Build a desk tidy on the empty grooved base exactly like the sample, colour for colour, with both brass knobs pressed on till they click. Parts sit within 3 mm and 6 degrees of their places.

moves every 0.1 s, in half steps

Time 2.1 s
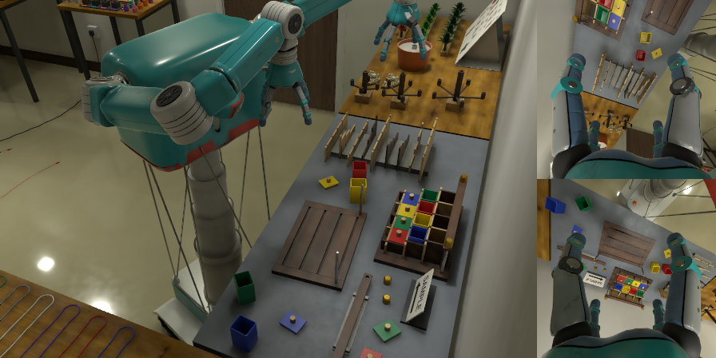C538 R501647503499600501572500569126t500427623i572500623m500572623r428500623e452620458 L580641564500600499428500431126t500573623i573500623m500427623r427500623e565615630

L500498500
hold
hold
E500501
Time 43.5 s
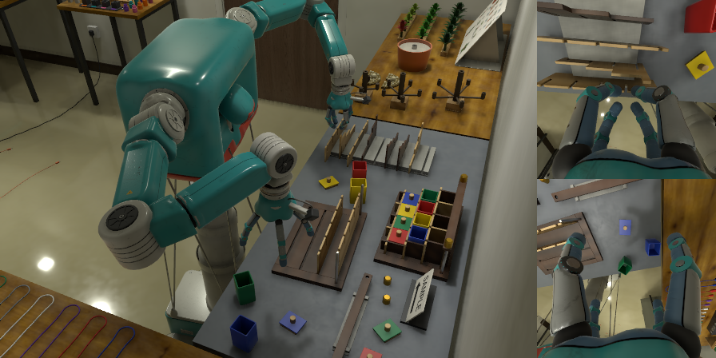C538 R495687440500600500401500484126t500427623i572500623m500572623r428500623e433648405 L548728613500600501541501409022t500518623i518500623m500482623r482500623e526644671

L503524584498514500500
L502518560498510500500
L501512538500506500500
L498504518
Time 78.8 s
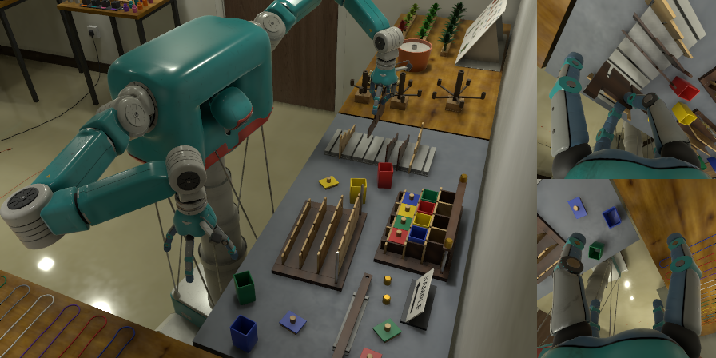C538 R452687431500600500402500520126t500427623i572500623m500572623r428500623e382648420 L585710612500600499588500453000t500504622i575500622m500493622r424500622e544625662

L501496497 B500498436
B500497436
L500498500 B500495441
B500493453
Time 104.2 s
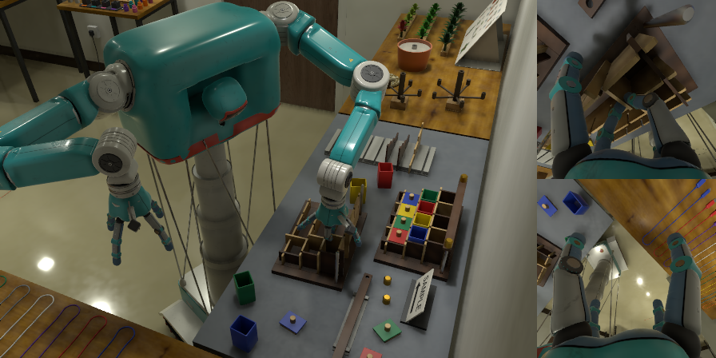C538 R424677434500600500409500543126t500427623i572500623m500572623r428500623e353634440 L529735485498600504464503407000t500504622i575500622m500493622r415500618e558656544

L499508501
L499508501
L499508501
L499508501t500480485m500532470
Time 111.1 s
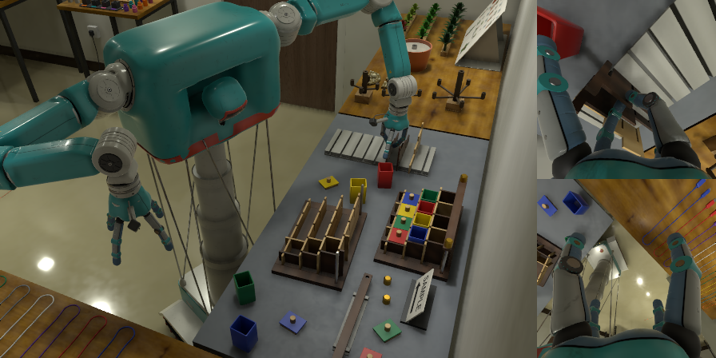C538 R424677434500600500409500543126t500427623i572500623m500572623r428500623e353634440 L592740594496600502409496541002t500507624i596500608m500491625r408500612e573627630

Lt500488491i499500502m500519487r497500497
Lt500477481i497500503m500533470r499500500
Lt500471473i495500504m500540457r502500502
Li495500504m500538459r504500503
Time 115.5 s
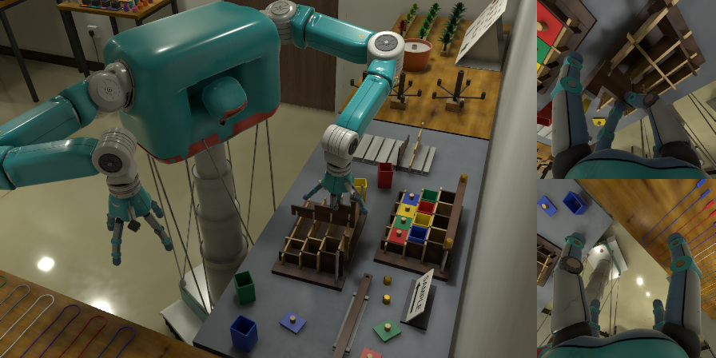C538 R424677434500600500409500543126t500427623i572500623m500572623r428500623e353634440 L534719497500600506463505407000t500505622i576500622m500494623r415500617e568640552

L499524501
L499514501
hold
hold
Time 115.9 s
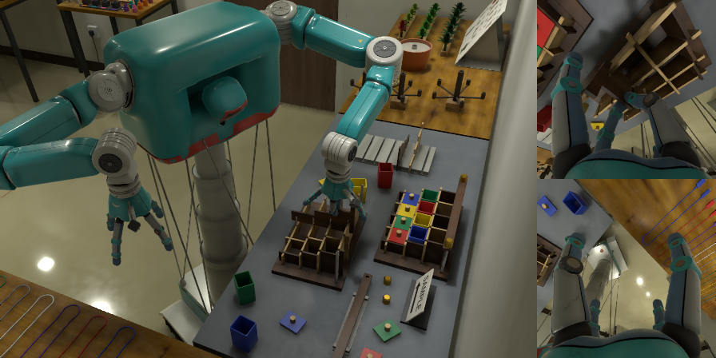C538 R424677434500600500409500543126t500427623i572500623m500572623r428500623e353634440 L533724497500600506463505407000t500505622i576500622m500494623r415500617e567643552

hold
L501498501
L500502503
L500506503
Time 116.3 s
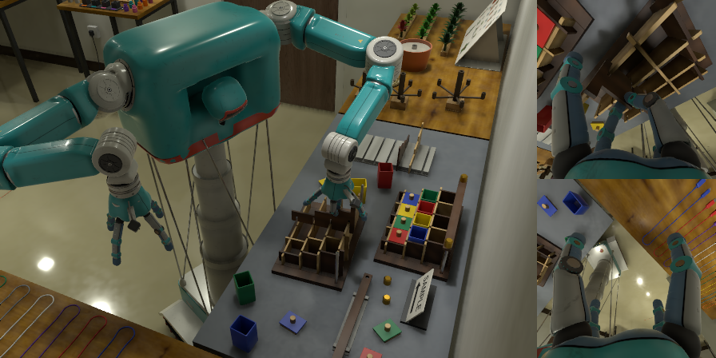C538 R424677434500600500409500543126t500427623i572500623m500572623r428500623e353634440 L534725498500600506463505407000t500505622i576500622m500494623r415500617e568643552

L499506501
L499506501
L499508501
L499510501
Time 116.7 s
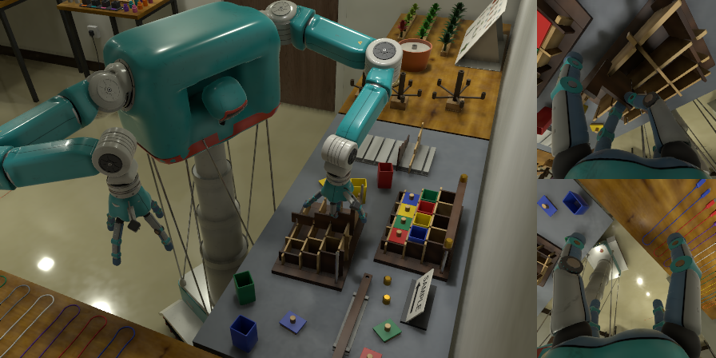C538 R424677434500600500409500543126t500427623i572500623m500572623r428500623e353634440 L534727498500600506463505407000t500505622i576500622m500494623r415500617e567645552

L499508501
L499508501
L500508500
L500508500
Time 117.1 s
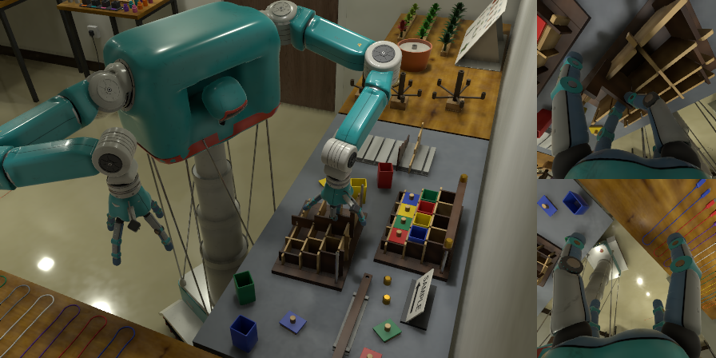C538 R424677434500600500409500543126t500427623i572500623m500572623r428500623e353634440 L534729498500600506463505407000t500505622i576500622m500494623r415500617e567646552

L501508501
L499508501
L499508501
L499508501t500474478m500539457
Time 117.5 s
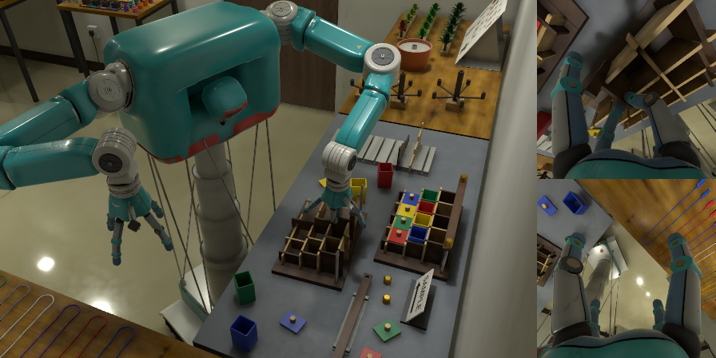C538 R424677434500600500409500543126t500427623i572500623m500572623r428500623e353634440 L534732498500600506463505407000t500505622i576500622m500494623r415500617e566648552

L500508500
L500508500
L500508500
L499508501
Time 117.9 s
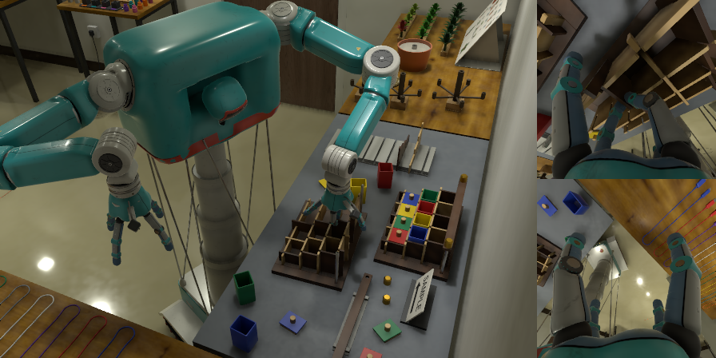C538 R424677434500600500409500543126t500427623i572500623m500572623r428500623e353634440 L534734497500600506463505407000t500505622i576500622m500494623r415500617e566649551

L499508501
L500508500
L500508500
L499508501
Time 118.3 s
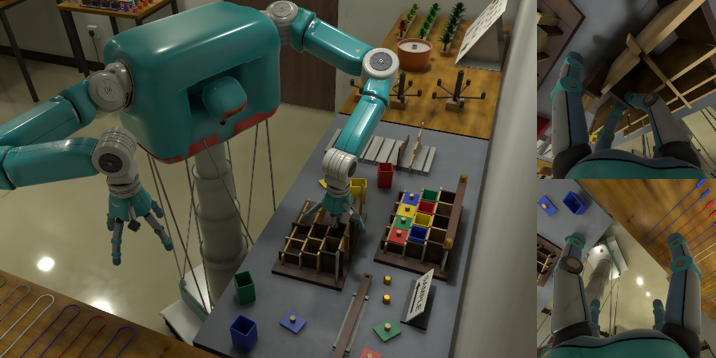C538 R424677434500600500409500543126t500427623i572500623m500572623r428500623e353634440 L534736497500600506463505407000t500505622i576500622m500494623r415500617e565651551

L499508501
Lt500485491m500524482
L499500501t500499500m500501500
Lt500501500m500499500
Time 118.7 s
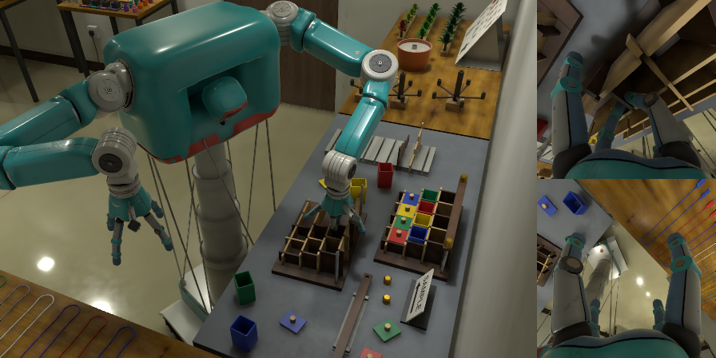C538 R424677434500600500409500543126t500427623i572500623m500572623r428500623e353634440 L534738497500600506463505407000t500506623i576500622m500493623r415500617e565652551

Lt500502499m500498500
Lt500503499m500497499
Lt500505499i506500497m500496499r497500498
Lt500505500i512500493m500496499r495500496
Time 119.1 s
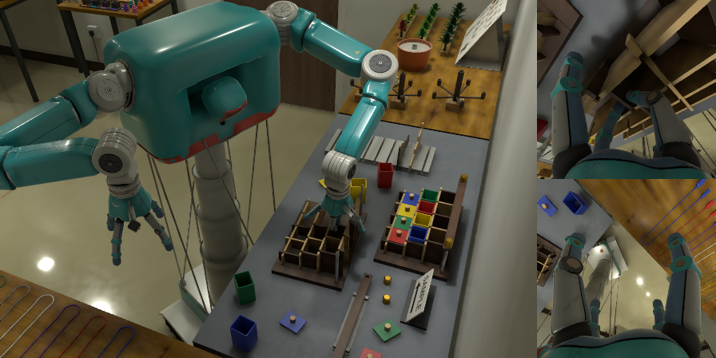C538 R424677434500600500409500543126t500427623i572500623m500572623r428500623e353634440 L534738497500600506463505407006t500509622i577500622m500490623r415500617e565652551

Lm500497500
Lt500502501i511500493
Li510500492r491500493
Li509500493
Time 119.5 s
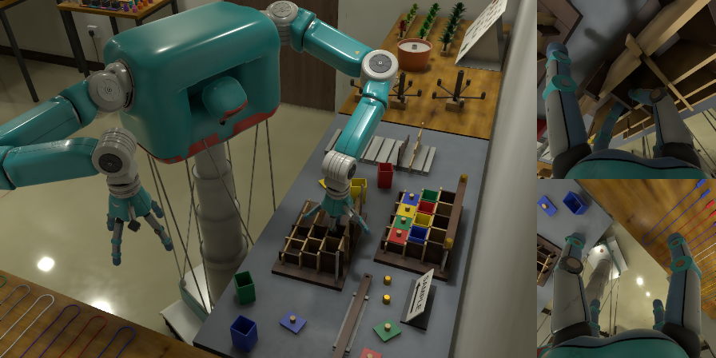C538 R424677434500600500409500543126t500427623i572500623m500572623r428500623e353634440 L534738497500600506463505407013t500513623i589500615m500487623r413500616e565652551

Lr492500494
Lr497500497
L500494500t500501500m500498500r498500498
L500488500
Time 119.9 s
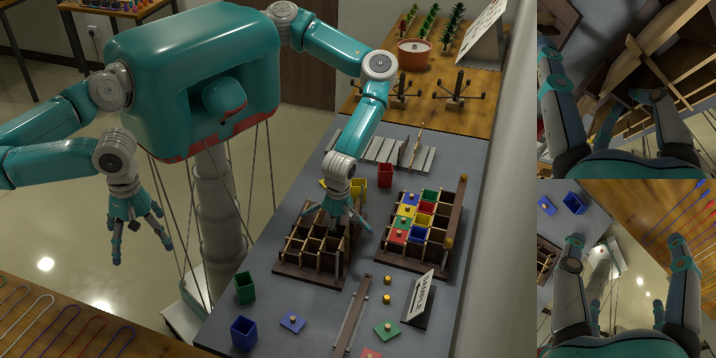C538 R424677434500600500409500543126t500427623i572500623m500572623r428500623e353634440 L534738497500600506463505407014t500513623i596500609m500487623r406500610e565651551

L500478500t500503500m500497500
L499466501
L505456509500496500500
L515452519500492500500
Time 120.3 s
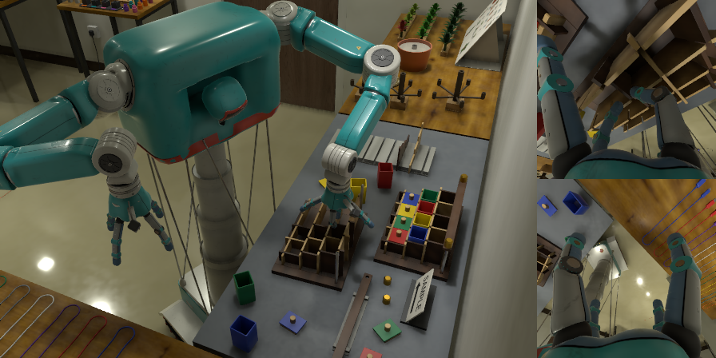C538 R424677434500600500409500543126t500427623i572500623m500572623r428500623e353634440 L534731498500600506464505407019t500516623i596500609m500484623r404500609e567647552

L529454538500484500500
L545458559497476500500
L561464577497470500500
L569472589500464500500e543466599
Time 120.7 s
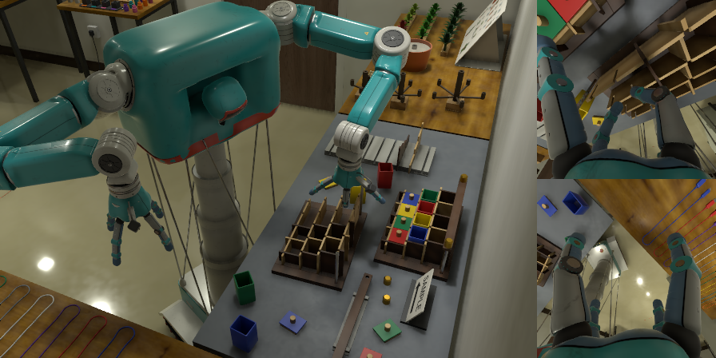C538 R424677434500600500409500542126t500427623i572500623m500572623r428500623e353634440 L544723510499600504480504402019t500516623i596500609m500484623r404500609e575640566

L571480594500462500500e535464605
L573488599500462500500
L574496597499460499500
L573502596499460499500
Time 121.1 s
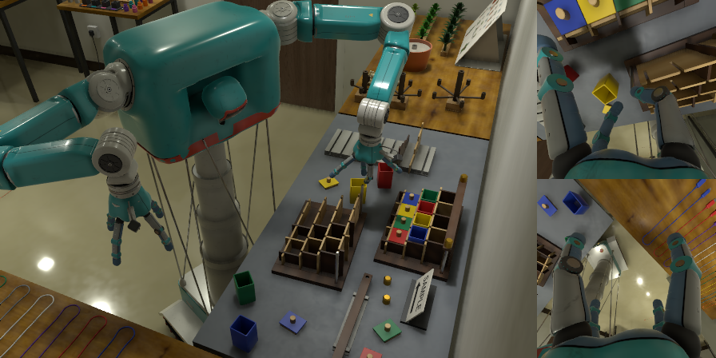C538 R424677434500600500409500543126t500427623i572500623m500572623r428500623e353633440 L560720531498600503510503401019t500516623i596500609m500484623r404500609e581634590

L573506596500462500500
L574508597500462500500
L574508597499462499500
L573508596499462499500e483474574
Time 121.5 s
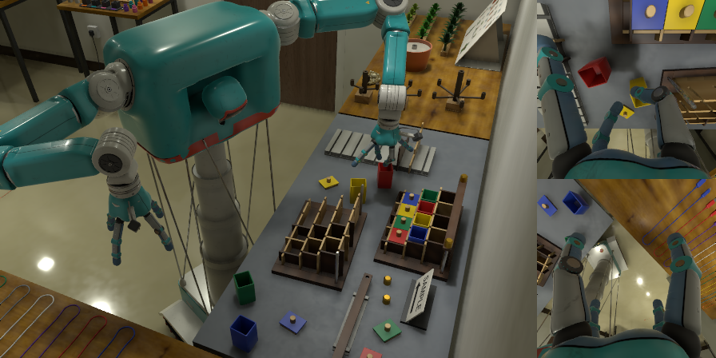C538 R424677434500600500409500543126t500427623i572500623m500572623r428500623e353633440 L576722552498600501538502408019t500516623i596500609m500484623r404500609e580630612

L573508596500462497500
L576508596500462497500
L575510599499460499500
L574510597499460499500
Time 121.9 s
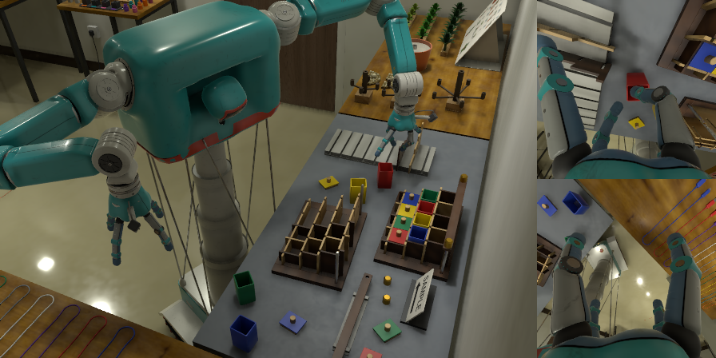C538 R424677434500600500409500543126t500427623i572500623m500572623r428500623e353633440 L592725572499600500564500423019t500516623i596500609m500484623r404500609e575625625

L573508596500462497500
L574508597500462497500
L569508592500464497500
L565508587500466497500
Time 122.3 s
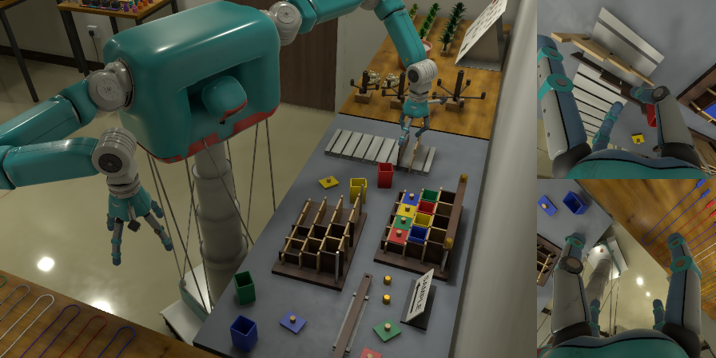C538 R424677434500600500409500542126t500427623i572500623m500572623r428500623e353633440 L608727593501600499583499444019t500516623i596500609m500484623r404500609e572624632

L552506569501472499500
L536502546500480500500
L520500525499490499500
hold
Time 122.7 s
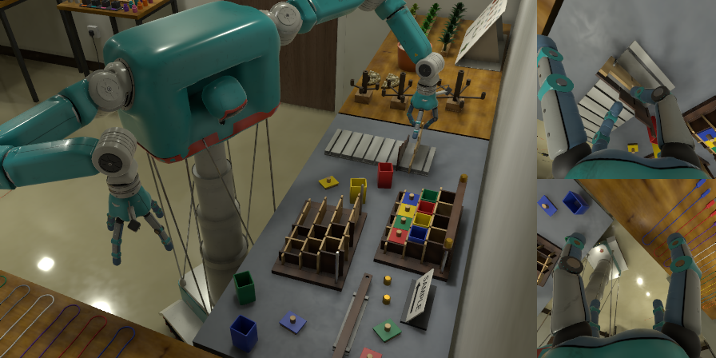C538 R424677434500600500409500543126t500427623i572500623m500572623r428500623e353633440 L617728604501600499591499458019t500516623i596500609m500484623r404500609e572625633

hold
hold
hold
L500506500501498501500
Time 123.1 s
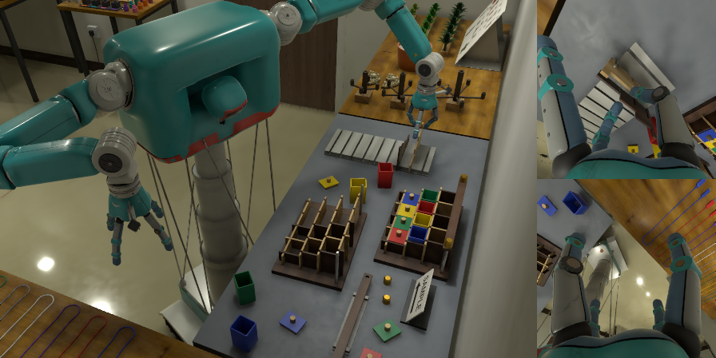C538 R424677434500600500409500543126t500427623i572500623m500572623r428500623e353633440 L617729604501600499591498458019t500516623i596500609m500484623r404500609e572625633

L500516497
L500526497500498503500
L500534497500498503500
L501534499500498503500e510524478
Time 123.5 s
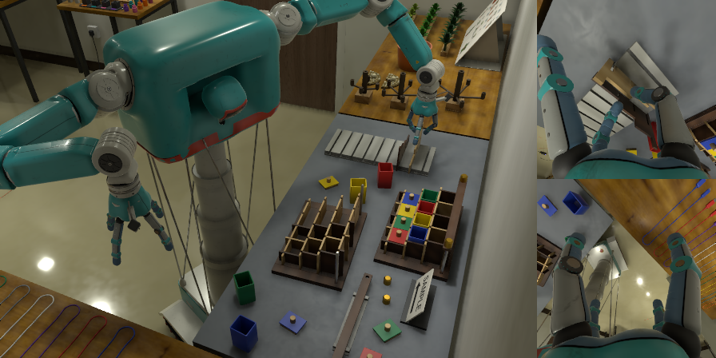C538 R424677434500600500409500542126t500427623i572500623m500572623r428500623e353633440 L617735604499600500591501459019t500516623i596500609m500484623r404500609e573630631

L500528500
L500516500
L497510503
L499504501
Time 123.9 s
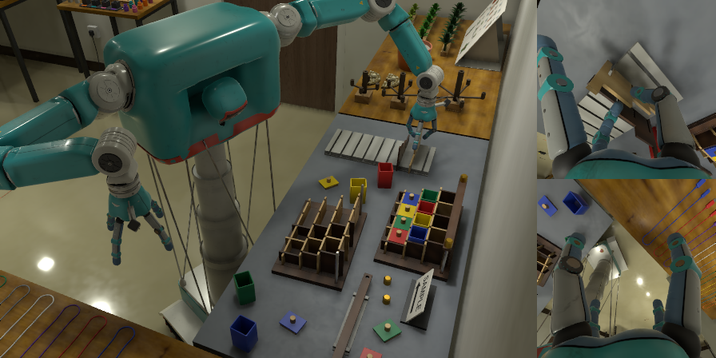C538 R424677434500600500409500543126t500427623i572500623m500572623r428500623e353634440 L617739604499600499591501460019t500516623i596500609m500484623r404500609e574633628

hold
L500498500
Lt500496500m500503500
Lt500495500m500504500
hold
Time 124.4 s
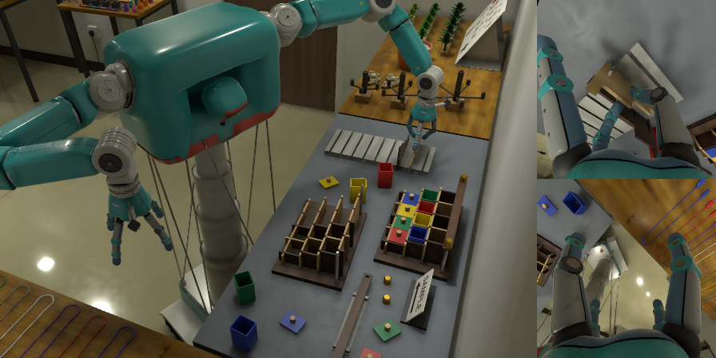C538 R424677434500600500409500543126t500427623i572500623m500572623r428500623e353634440 L617739604499600500591501460015t500514623i596500609m500485623r404500609e575633628

Lt500495500m500504500
Lt500495500m500504500
Lm500504500
Lt500495500m500505500
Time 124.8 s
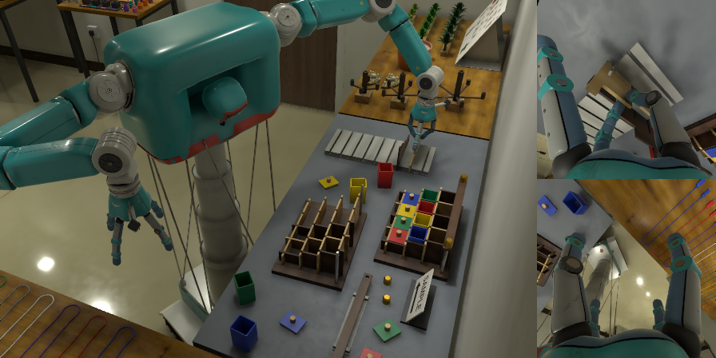C538 R424677434500600500409500543126t500427623i572500623m500572623r428500623e353634440 L617739604499600500591501460005t500508623i596500609m500490623r404500609e575633628

Lt500495500m500505500
Lt500499500m500501500
Lt500489492i499500501m500518488r502500502
Lt500478482i496500503m500532472r505500504
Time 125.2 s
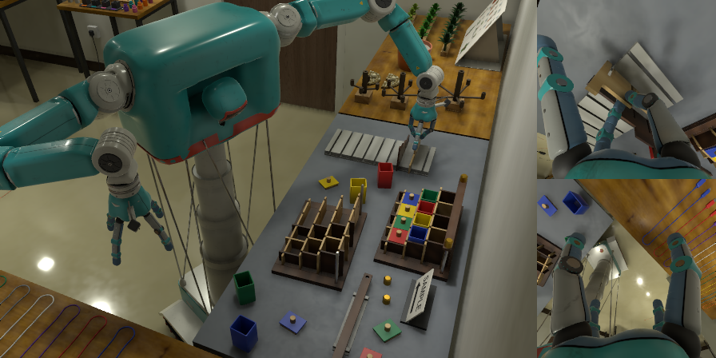C538 R424677434500600500409500542126t500427623i572500623m500572623r428500623e353634440 L617739604499600500591501460001t500506623i596500609m500491623r404500609e575633628

Lt500472474i494500505m500538459
Lm500537461r505500504
Lt500473476i495500504r505500504
Lt500474477i495500504r505500504
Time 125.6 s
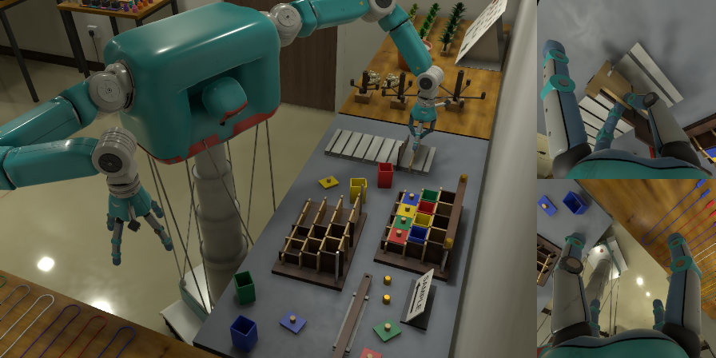C538 R424677434500600500409500542126t500427623i572500623m500572623r428500623e353634440 L617739604499600500591501460000t500504621i591500613m500493622r409500613e575633628

Li494500504r506500504
Li494500504r506500504
L500496500
L500492500i496500502r505500503
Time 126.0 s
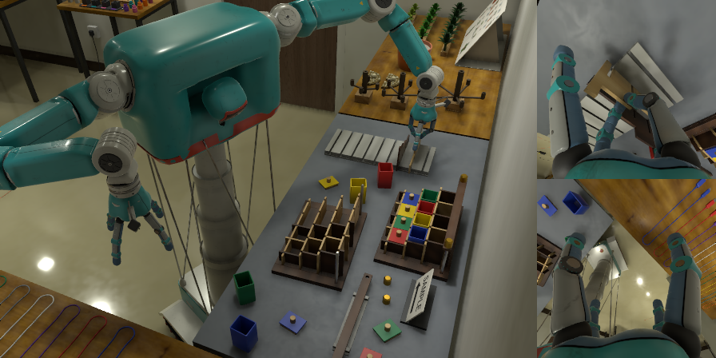C538 R424677434500600500409500542126t500427623i572500623m500572623r428500623e353634440 L617739604499600500591501460000t500504621i584500618m500493622r416500618e575633628

L500484500
L499470501
L497458500i496500502
L495442494500502500500
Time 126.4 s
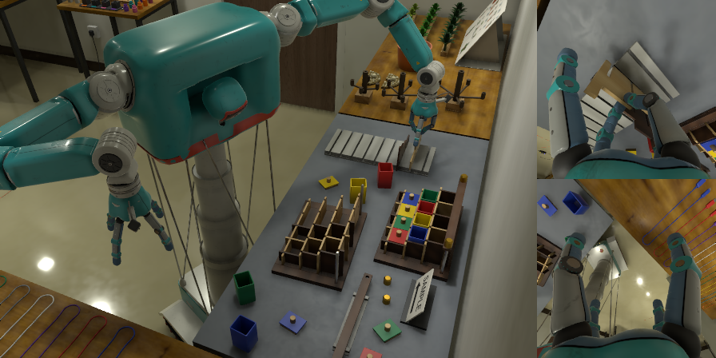C538 R424677434500600500409500543126t500427623i572500623m500572623r428500623e353634440 L617734604499600500591501460000t500504621i581500620m500493622r420500620e574629630

L491428487500506500500
L481418476500510500500i497500501r501500500
L469416463499516501500
L456428448500524503500
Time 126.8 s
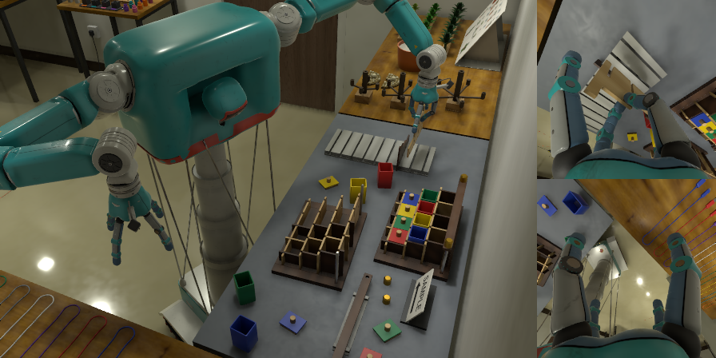C538 R424677434500600500409500543126t500427623i572500623m500572623r428500623e353634440 L613717598499600499588501453000t500504621i576500621m500493622r421500620e569619635

L443446433501532501500i499500501r503500501
L432466418500538500500
L427482412499542501500
L423488408500542503500
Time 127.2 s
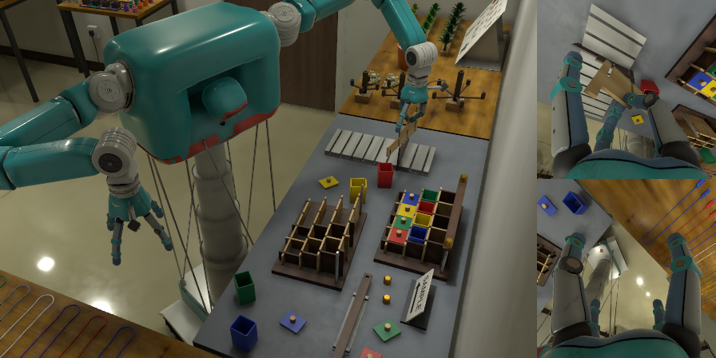C538 R424677434500600500409500542126t500427623i572500623m500572623r428500623e353634440 L599709581499600500572501430000t500504621i576500622m500493622r423500621e569617635

L423488408500542503500e525510459
L423488408500542503500e528510448
L423488408499542501500
L420488408499544501500
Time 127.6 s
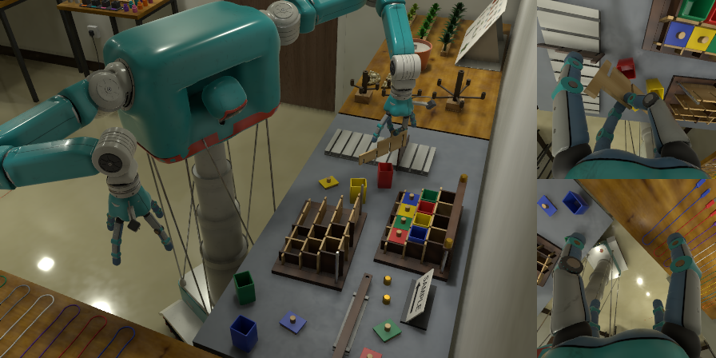C538 R424677434500600500409500543126t500427623i572500623m500572623r428500623e353633440 L582707561498600501546502411000t500504621i576500622m500493622r423500621e575620624

L421488409499544501500
L423488408499542501500
L423490408501542501500
L420490408501544501500e514518390
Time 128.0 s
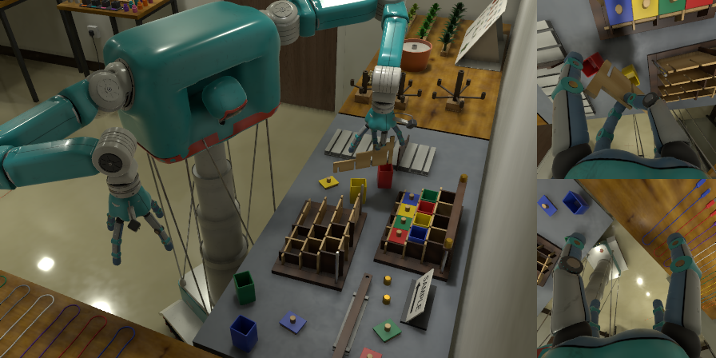C538 R424677434500600500409500543126t500427623i572500623m500572623r428500623e353633440 L567705544498600501519502402000t500504621i576500622m500493622r424500621e581625606

L421492407499544501500
L420500408499542501500
L424508412500540500500
L432516421500538500500t500475478i501500499m500538460r501500501
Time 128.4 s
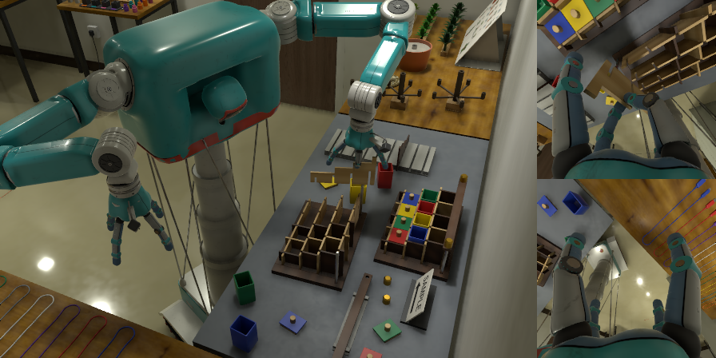C538 R424677434500600500409500543126t500427623i572500623m500572623r428500623e353633440 L550705523498600503486503401000t500504621i576500622m500493622r424500621e580630581

L444522435499532501500
L463520458499520501500
L477514478500512500500i499500500
L489506491
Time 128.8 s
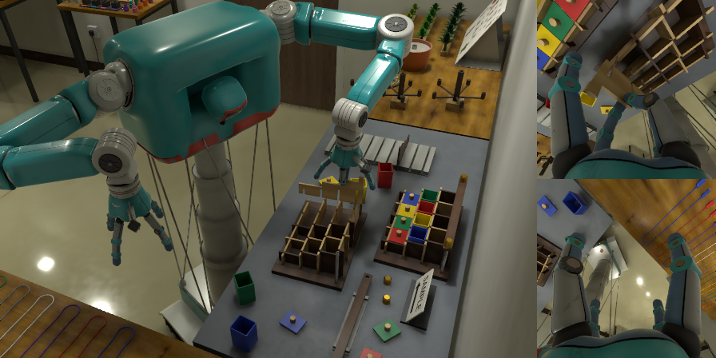C538 R424677434500600500409500543126t500427623i572500623m500572623r428500623e353633440 L539710511498600504466503406000t500504621i576500622m500493622r424500622e576635568

hold
hold
hold
L500500503
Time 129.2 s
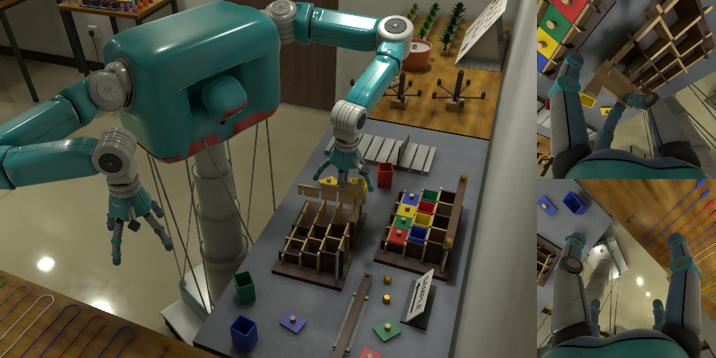C538 R424677434500600500409500543126t500427623i572500623m500572623r428500623e353633440 L539711510498600504465503406000t500504621i575500622m500493622r424500622e576635567

L497504503
L497512503500502500500
L497520503
L497530503
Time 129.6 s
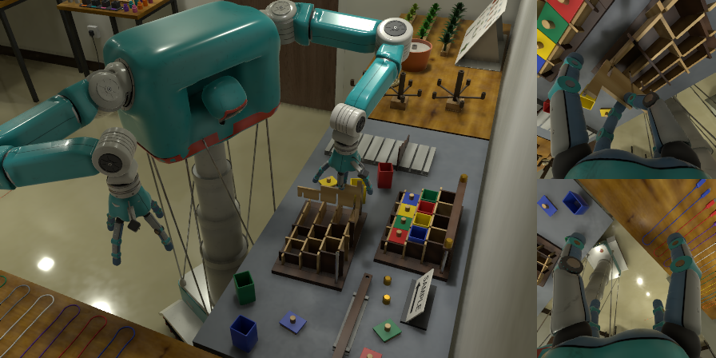C538 R424677434500600500409500543126t500427623i572500623m500572623r428500623e353633440 L539714510498600504464503407000t500504621i575500622m500493622r424500622e576637567

L500536503e495516491
L500536503
L499532501
L499524501
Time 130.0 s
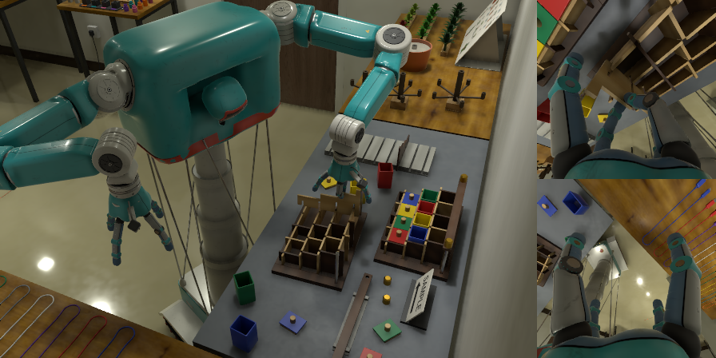C538 R424677434500600500409500543126t500427623i572500623m500572623r428500623e353634440 L539722511498600504464503407000t500504621i575500622m500493622r424500622e575641566

L499514501
hold
hold
hold
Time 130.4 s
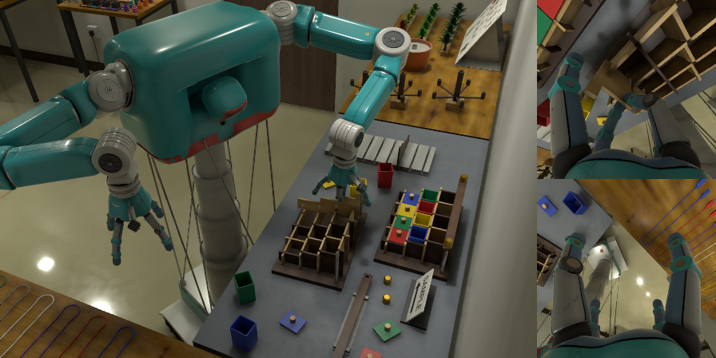C538 R424677434500600500409500543126t500427623i572500623m500572623r428500623e353633440 L539724511498600504464503407000t500504621i575500622m500493622r424500622e575643565

L500500500
L499504501501502499500
L497506500503502500500
L497506500
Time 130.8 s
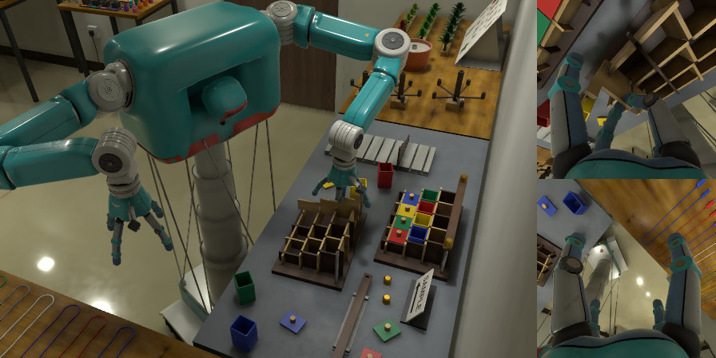C538 R424677434500600500409500543126t500427623i572500623m500572623r428500623e353633440 L539725510499600505464504407000t500504621i575500622m500493622r424500622e574643564

L499508501
L500508503
L500508500
L500508500
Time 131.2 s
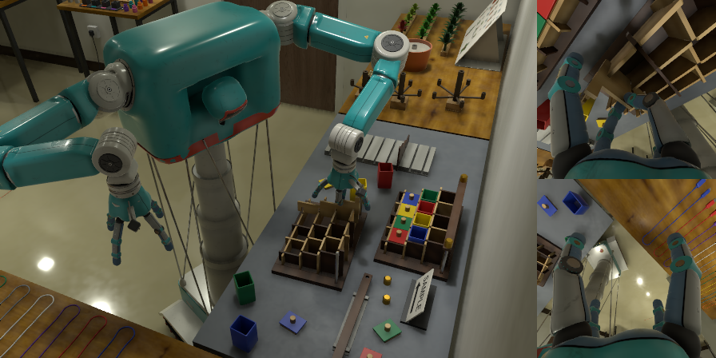C538 R424677434500600500409500543126t500427623i572500623m500572623r428500623e353633440 L539728510498600505464504407000t500504621i575500622m500493622r424500622e574645564

L499508501
L499508501
L499508501
L499508501
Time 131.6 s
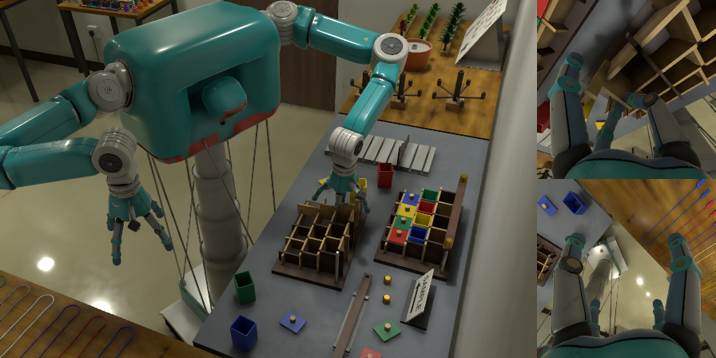C538 R424677434500600500409500543126t500427623i572500623m500572623r428500623e353634440 L539730510498600505464504407000t500504621i575500622m500493622r424500622e573646564

L500508500
L501508501
L500508503
L499508501
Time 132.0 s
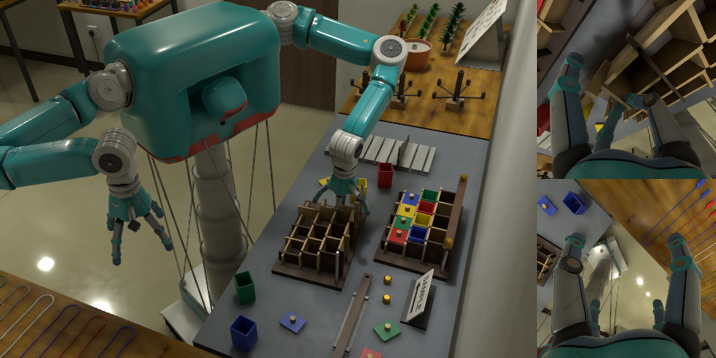C538 R424677434500600500409500543126t500427623i572500623m500572623r428500623e353634440 L539732510498600505464504407000t500504621i575500622m500493622r424500622e573648564

L500508500
L500508500
L499508501
L500508503
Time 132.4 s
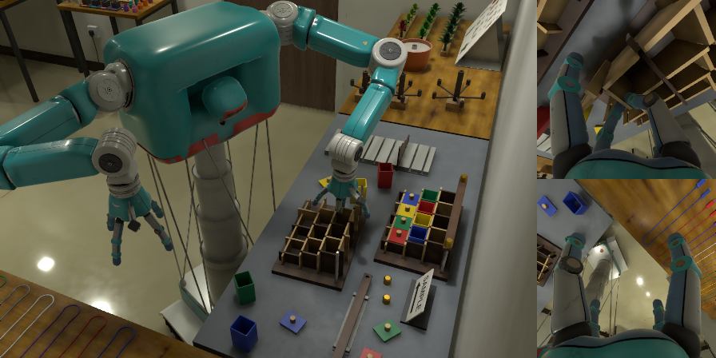C538 R424677434500600500409500543126t500427623i572500623m500572623r428500623e353634440 L539734510498600505464504407000t500504621i575500622m500493622r424500622e573649564

L500508503
L499508501
L499508501
L499508501
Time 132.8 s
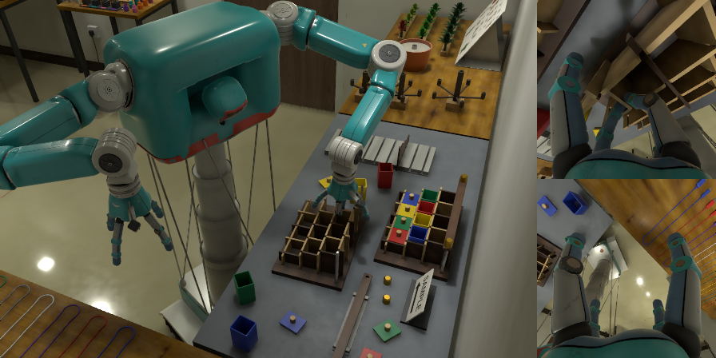C538 R424677434500600500409500543126t500427623i572500623m500572623r428500623e353634440 L539737510498600505464504407000t500504621i575500622m500493622r424500622e572651563

L499506501t500486491m500524483
Lt500499500m500501500
Lt500502500m500499500
Lt500502500m500498500
